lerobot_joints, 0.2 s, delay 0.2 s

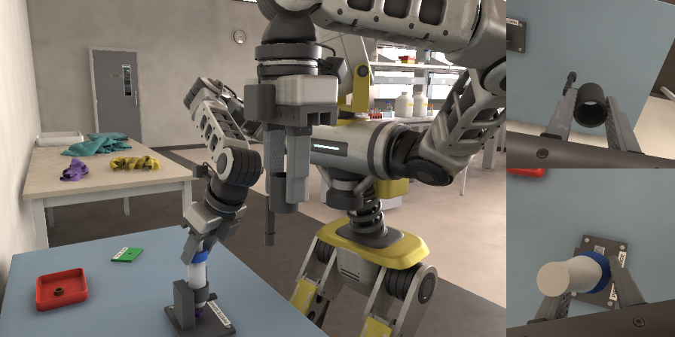R joints 113 -5 -118 80 -76 93 151, 445 -23 911, 14 -48 -86, -96 -28 0, 41. L joints 136 37 -123 75 -56 98 -159, 484 261 1105, 0 0 -100, 15 99 0, 32. Torso joints 334. Base. Camera 755 553 1208, -60 -77 -20, -79 61 0
{"right_j1.pos": 113.0, "right_j2.pos": -5.5, "right_j3.pos": -117.8, "right_j4.pos": 80.5, "right_j5.pos": -75.5, "right_j6.pos": 93.1, "right_j7.pos": 150.5, "right_grip.pos": 38, "left_j1.pos": 136.2, "left_j2.pos": 36.9, "left_j3.pos": -122.5, "left_j4.pos": 74.6, "left_j5.pos": -55.7, "left_j6.pos": 98.3, "left_j7.pos": -158.9, "left_grip.pos": 29, "t1.pos": 334.0, "forward.pos": 0.0, "left.pos": 0.0, "turn_left.pos": 0.0}

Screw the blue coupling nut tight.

{"right_j1.pos": 110.2, "right_j2.pos": -8.1, "right_j3.pos": -118.5, "right_j4.pos": 69.7, "right_j5.pos": -69.1, "right_j6.pos": 98.4, "right_j7.pos": 160.2, "right_grip.pos": 26, "left_j1.pos": 136.1, "left_j2.pos": 36.9, "left_j3.pos": -122.5, "left_j4.pos": 74.4, "left_j5.pos": -55.7, "left_j6.pos": 98.3, "left_j7.pos": -159.0, "left_grip.pos": 17, "t1.pos": 334.0, "forward.pos": -0.1, "left.pos": 0.0, "turn_left.pos": 0.0}
